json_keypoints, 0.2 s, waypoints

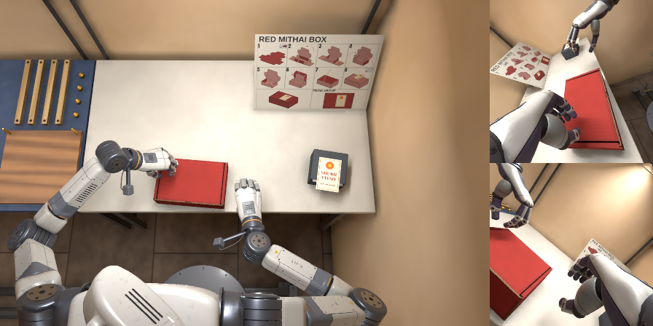R 420 -174 939, 49 9 -87, 86 15 49, 44, tips 15 17 125, 21 76 126, 4 76 125, -12 77 122, -27 79 109. L 479 77 927, -7 -4 -100, -33 94 -1, 20, tips 15 -31 124, 21 -64 125, 4 -67 125, -12 -65 122, -28 -67 109. Base. Camera 134 -192 2188, 29 1 -96, 2 -100 0
{"right": {"points": [362.0, -184.5, 1043.4, 392.7, -179.0, 923.2, 447.8, -169.2, 954.9], "thumb": [15.3, 17.0, 124.7], "index": [20.6, 76.3, 125.8], "middle": [4.1, 76.3, 125.3], "ring": [-12.5, 76.8, 121.7], "little": [-27.2, 79.2, 109.5]}, "left": {"points": [487.5, 81.3, 1046.2, 472.2, 95.8, 926.4, 485.2, 58.4, 926.8], "thumb": [15.1, -31.0, 123.9], "index": [21.3, -64.2, 125.1], "middle": [4.1, -66.9, 125.0], "ring": [-12.2, -64.8, 121.9], "little": [-27.9, -67.0, 109.1]}, "base": [0.0, 0.0, 0.000]}

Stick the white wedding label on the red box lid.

{"right": {"points": [349.3, -213.2, 1041.5, 401.5, -208.9, 928.9, 450.2, -204.5, 969.6], "thumb": [15.4, 17.4, 123.7], "index": [20.6, 76.4, 125.3], "middle": [4.2, 76.1, 125.2], "ring": [-12.5, 76.9, 121.7], "little": [-27.3, 79.3, 109.4]}, "left": {"points": [507.3, 73.6, 1052.5, 496.0, 89.4, 933.0, 498.8, 57.0, 932.9], "thumb": [15.1, -35.3, 123.1], "index": [21.5, -62.8, 124.9], "middle": [4.1, -63.2, 124.8], "ring": [-12.2, -62.1, 121.8], "little": [-27.9, -63.0, 109.0]}, "base": [0.0, 0.1, 0.000]}
